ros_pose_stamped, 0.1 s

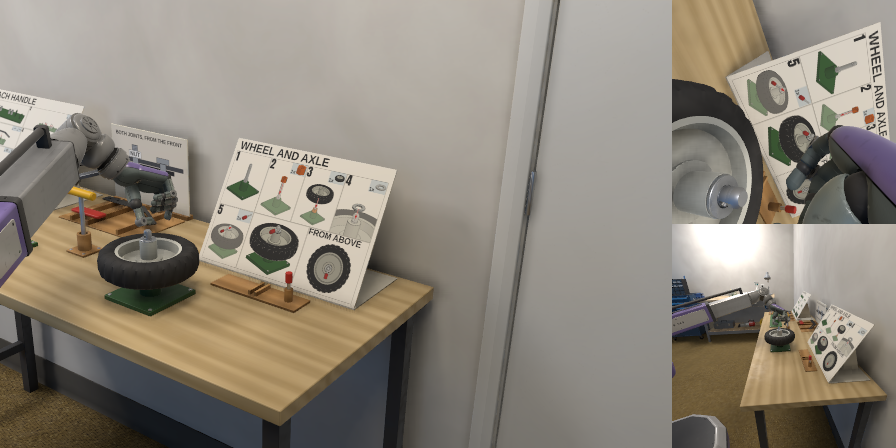R 654 -384 964, -47 -33 -82, 63 -77 -5, 14, tips 17 24 104, 17 71 106, 7 36 86, -9 31 78, -19 32 70. Base. Camera -730 -297 1473, 89 -29 -34, -29 -95 4
pose: {position: {x: 0.6536, y: -0.3839, z: 0.9640}, orientation: {x: 0.897, y: 0.326, z: -0.288, w: 0.079}}
gripper: {position: 0.0145}
thumb: {thumb_x: 0.0171, thumb_y: 0.0239, thumb_z: 0.1043}
index: {index_x: 0.0174, index_y: 0.0709, index_z: 0.1055}
middle: {middle_x: 0.0067, middle_y: 0.0358, middle_z: 0.0863}
ring: {ring_x: -0.0085, ring_y: 0.0311, ring_z: 0.0779}
little: {little_x: -0.0186, little_y: 0.0320, little_z: 0.0704}
base: {forward: 0.0000, left: 0.0000, turn_left: 0.000}

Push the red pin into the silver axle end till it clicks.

pose: {position: {x: 0.6390, y: -0.4330, z: 0.9516}, orientation: {x: 0.903, y: 0.284, z: -0.314, w: 0.075}}
gripper: {position: 0.0126}
thumb: {thumb_x: 0.0171, thumb_y: 0.0229, thumb_z: 0.1043}
index: {index_x: 0.0174, index_y: 0.0689, index_z: 0.1055}
middle: {middle_x: 0.0057, middle_y: 0.0358, middle_z: 0.0863}
ring: {ring_x: -0.0085, ring_y: 0.0321, ring_z: 0.0779}
little: {little_x: -0.0176, little_y: 0.0320, little_z: 0.0704}
